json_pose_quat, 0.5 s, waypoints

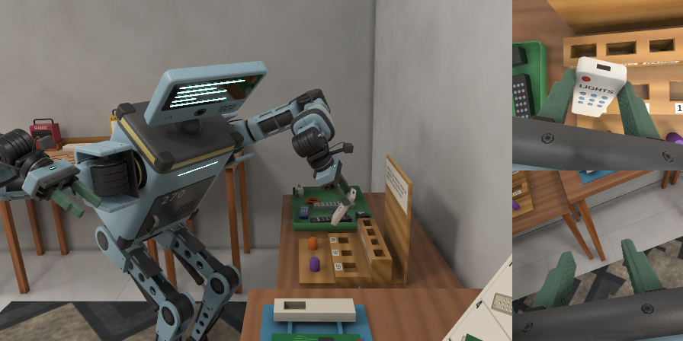R 336 -449 319, 73 32 -60, 40 -92 1, 50. L 611 206 187, 36 42 -83, 35 -89 -29, 46. Base. Camera 1185 -879 643, -62 73 -29, 77 63 -5
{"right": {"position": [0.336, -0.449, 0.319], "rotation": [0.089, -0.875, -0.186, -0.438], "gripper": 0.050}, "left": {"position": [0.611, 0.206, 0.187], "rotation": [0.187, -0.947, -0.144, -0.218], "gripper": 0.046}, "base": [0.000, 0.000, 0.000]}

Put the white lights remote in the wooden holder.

{"right": {"position": [0.336, -0.449, 0.320]}, "left": {"position": [0.667, 0.219, 0.205], "rotation": [0.147, -0.844, -0.259, -0.446], "gripper": 0.034}}
